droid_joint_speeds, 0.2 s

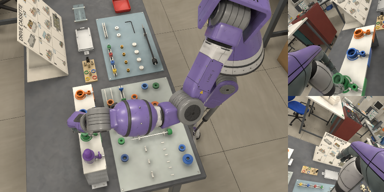R joints 120 24 -78 123 -100 102 -84, 356 3 479, 0 0 -100, 100 0 0, 96, tips 15 -12 123, 21 106 124, 4 106 125, -13 107 122. L joints 27 37 16 78 56 -81 -44, 459 442 163, -1 -1 -100, -90 43 0, 14, tips 15 -26 125, 15 -66 126, 7 -45 63, -10 -43 55. Torso joints 532. Base. Camera 191 944 1141, 6 -57 -82, -99 -11 0

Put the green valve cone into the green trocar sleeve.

[0.00, 0.00, 0.00, -0.01, 0.00, 0.00, 0.00, 0.00, 0.000, 0.000, 0.000, 0.000, 0.000, 0.000, 0.000, 0.000, 0.000, 0.000, 0.000, 0.000, 0.03, 0.00, -0.02, -0.06, 0.00, 0.02, -0.03, 1.00, 0.000, 0.000, 0.000, 0.000, 0.000, 0.000, 0.000, 0.000, 0.000, 0.000, 0.000, 0.000, 0.000, 0.000, 0.000, 0.00]
